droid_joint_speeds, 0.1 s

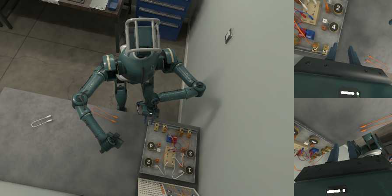R joints 104 41 -109 71 129 -93 73, 498 -229 987, -32 32 -89, -71 -70 0, 27. L joints 104 21 -93 113 75 -78 74, 442 -13 1012, 44 -17 -88, -36 -93 0, 34. Torso joints 364. Base. Camera 753 -244 2203, -37 20 -91, 22 97 12

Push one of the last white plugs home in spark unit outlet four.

[-0.11, 0.33, 0.05, 0.17, 0.25, 0.12, 0.33, 0.75, -0.06, -0.20, 0.01, -0.01, -0.18, 0.03, 0.23, 0.69, 0.000, 0.000, 0.000, 0.00]
